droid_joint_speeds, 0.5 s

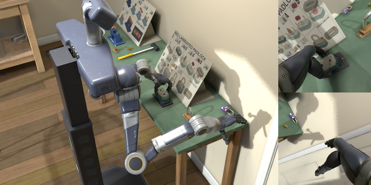R joints 101 43 -79 105 56 -45 -41, 496 -434 183, 50 -29 -82, 84 39 37, 96, tips 15 -12 123, 21 106 124, 4 106 125, -13 107 122, -28 104 102. L joints -69 -1 45 114 -14 -80 23, 416 101 61, -1 1 -100, -100 -1 1, 61, tips 15 -9 125, 24 -85 125, 6 -84 125, -10 -41 62, -22 -40 56. Torso joints 660. Base. Camera -299 -1254 1346, 30 71 -64, 90 -42 -5

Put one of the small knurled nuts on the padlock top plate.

[0.00, 0.00, 0.00, 0.00, 0.00, 0.00, 0.00, 0.00, 0.000, 0.000, 0.000, 0.000, 0.000, 0.000, 0.000, 0.000, 0.000, 0.000, 0.000, 0.000, 0.000, 0.000, 0.000, 0.02, 0.08, 0.01, 0.06, -0.02, -0.09, -0.08, 0.36, 0.000, 0.000, 0.000, 0.000, 0.000, 0.000, 0.000, 0.000, 0.000, 0.000, 0.000, 0.007, 0.002, 0.003, 0.004, 0.000, 0.000, 0.000, 0.000]
